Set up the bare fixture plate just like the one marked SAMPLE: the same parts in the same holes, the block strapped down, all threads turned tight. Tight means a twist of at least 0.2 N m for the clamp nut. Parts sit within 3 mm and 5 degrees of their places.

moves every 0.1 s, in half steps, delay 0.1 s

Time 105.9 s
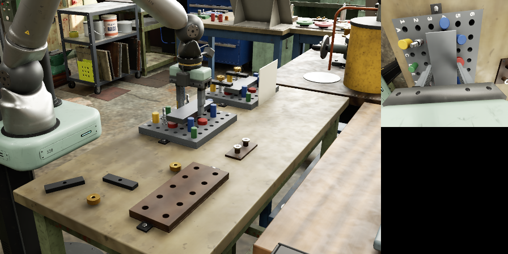C523 R498604527500600500583500444056e426493511

R502502502
R502496500
hold
R500496500500500500500
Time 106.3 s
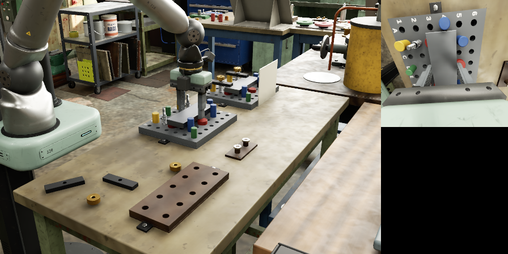C523 R499606527500600500583500444056e427494511

hold
R500502500500500500516
hold
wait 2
R500496500
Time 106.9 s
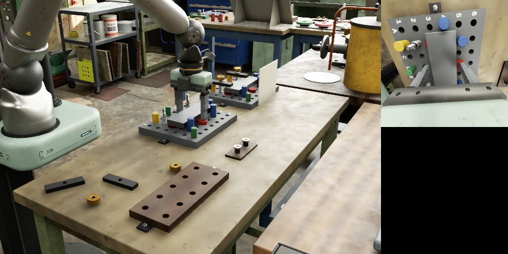C523 R499607527500600500583500444072e427495511

R500476500
R498452498
R494432486500508500500
R485426469500518500500
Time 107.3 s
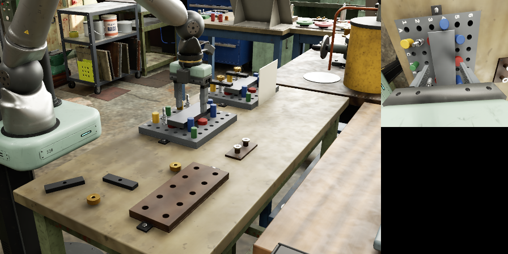C523 R498599526500600500582500443072e424493512

R470456441500532500500
R459492417500546500474
R455510408500552500500
R453514408500552500500
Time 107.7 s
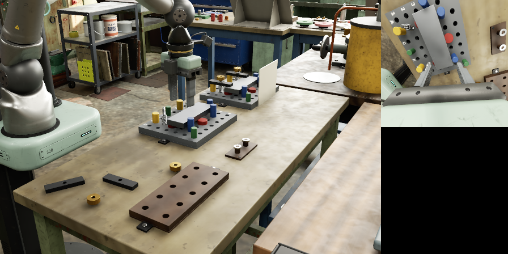C523 R491592512500600500563500422046e414487513

R453514408500552500500
R453514406500552502500
R453514406500552500500
R453514406500552500500
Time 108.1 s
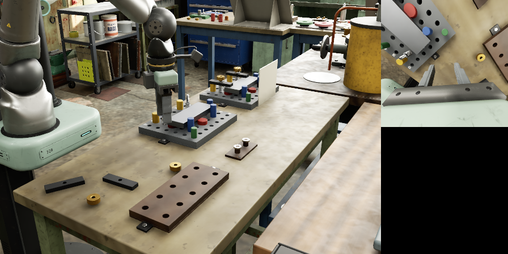C523 R480595491500600500527500404046e408486511

R453514408500552500500
R455514406500552500500
R453514406500552502500
R453514408500552502500
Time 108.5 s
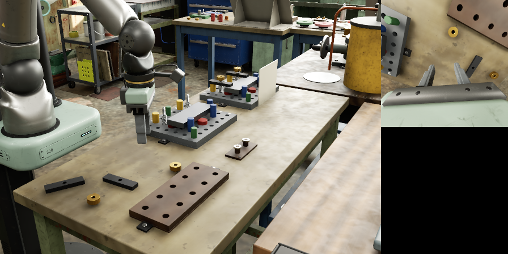C523 R469598471500600500487501401046e405486507

R455518412498550500500
R459522419498546500500
R474532447500530500500
R487536472500514500500
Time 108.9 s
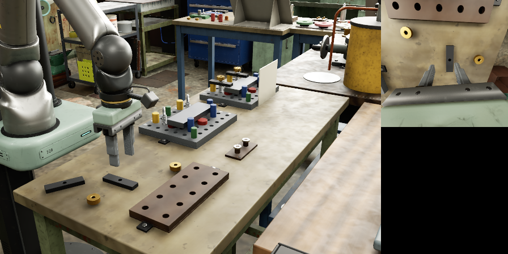C523 R459603453500600500453500412046e405488500

R494524490498506500500
hold
hold
hold
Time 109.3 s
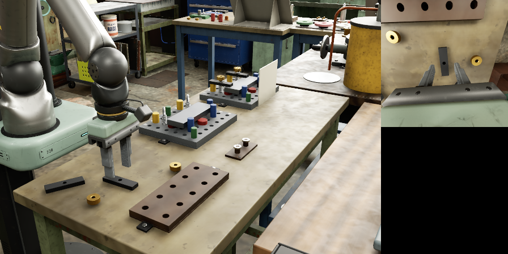C523 R458607451500600500449500414046e407490497

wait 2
R502518500
R502534500
R500536500
R498526500
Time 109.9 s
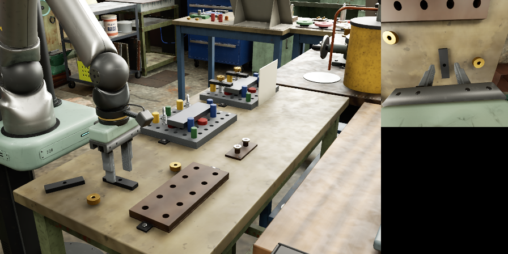C523 R458611451500600500449500414046e408491495

R498514500
R500504500
hold
R500500500502500500460
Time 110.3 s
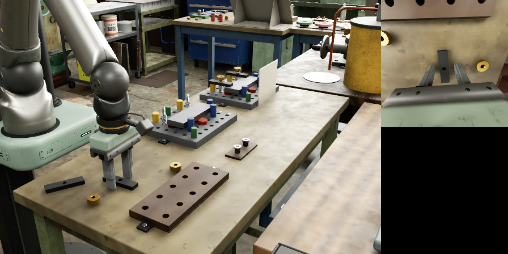C523 R458614451500600500449500414046e410493494

R500500500502500500460
R500500500500500500462
hold
hold
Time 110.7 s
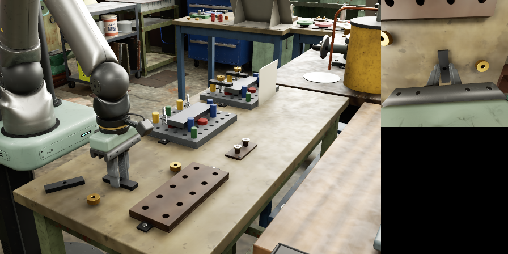C523 R458614451500600500449500414022e409493493

hold
R502478510
R507456524
R516452555500502500500
R523460583
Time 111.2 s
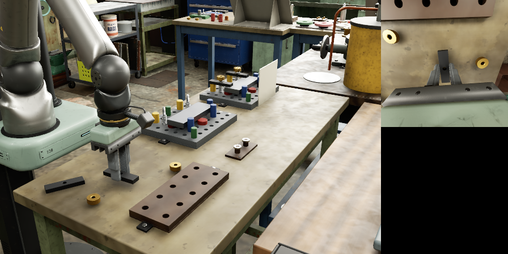C523 R459610453500600500449500414022e408490497

R528466599500502500500
R528468601500502500500
R528470601500502500500
R528470603500502500500
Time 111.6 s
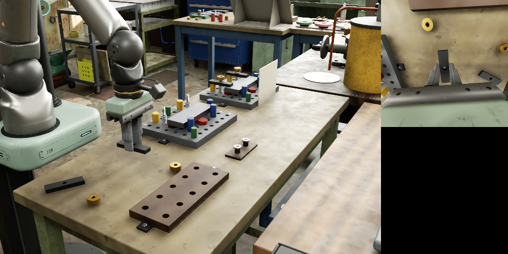C523 R465602473500600500448500415022e405485509

R528472601502502500500
R528472599502502500500
R526470601
R528470603500502500500
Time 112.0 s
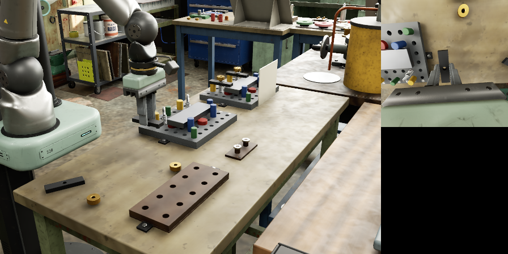C523 R471596496500600500446500416022e403483519

R528476599500504500500
R525486591
R516510561
R509530532502500500500
